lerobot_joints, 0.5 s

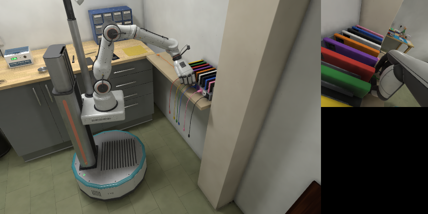R joints -9 12 104 -64 66 97, 668 -37 927, 25 5 -97, 22 -98 1, 9, tips 24 45 154, 25 89 157, 9 62 105, -14 57 94, -30 56 84. Torso joints 392. Base. Camera 241 -1273 1728, 13 78 -61, 98 -18 -1
{"j1.pos": -8.8, "j2.pos": 12.3, "j3.pos": 103.9, "j4.pos": -63.7, "j5.pos": 65.8, "j6.pos": 97.2, "grip.pos": 7, "thumb_x.pos": 24.1, "thumb_y.pos": 45.1, "thumb_z.pos": 154.3, "index_x.pos": 25.3, "index_y.pos": 89.1, "index_z.pos": 157.1, "middle_x.pos": 8.7, "middle_y.pos": 61.6, "middle_z.pos": 105.0, "ring_x.pos": -13.8, "ring_y.pos": 57.1, "ring_z.pos": 93.8, "little_x.pos": -30.4, "little_y.pos": 55.7, "little_z.pos": 84.5, "t1.pos": 391.6, "forward.pos": 0.0, "left.pos": 0.0, "turn_left.pos": 0.0}

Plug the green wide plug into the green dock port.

{"j1.pos": -8.8, "j2.pos": 11.2, "j3.pos": 104.1, "j4.pos": -63.0, "j5.pos": 69.4, "j6.pos": 92.4, "grip.pos": 7, "thumb_x.pos": 24.1, "thumb_y.pos": 45.3, "thumb_z.pos": 154.2, "index_x.pos": 25.7, "index_y.pos": 89.2, "index_z.pos": 156.9, "middle_x.pos": 8.8, "middle_y.pos": 61.6, "middle_z.pos": 105.0, "ring_x.pos": -13.9, "ring_y.pos": 57.3, "ring_z.pos": 94.1, "little_x.pos": -30.1, "little_y.pos": 55.9, "little_z.pos": 83.8, "t1.pos": 391.6, "forward.pos": 0.0, "left.pos": -0.2, "turn_left.pos": 0.0}
